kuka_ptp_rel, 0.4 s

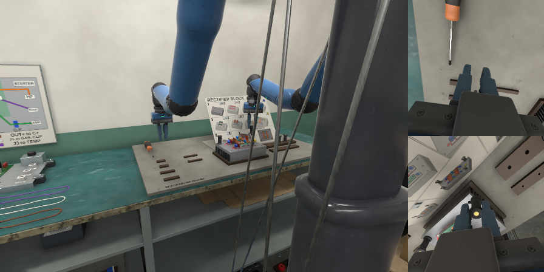R joints -12 26 81 0 -107 30, 577 -108 140, 0 -1 -100, -31 -95 1, 20. L joints 15 28 72 0 -100 0, 582 351 106, 0 0 -100, 26 -96 0, 18. Torso joints 832. Base. Camera -381 306 386, 95 -16 -28, -17 -99 -1

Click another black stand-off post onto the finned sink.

R: PTP_REL {A1 -1.83, A2 -0.10, A3 -1.72, A4 -0.07, A5 2.03, A6 -0.57}
R: GRIP(10.4)
L: PTP_REL {A1 0.14, A2 0.00, A3 -0.06, A4 0.07, A5 0.05, A6 -0.13}
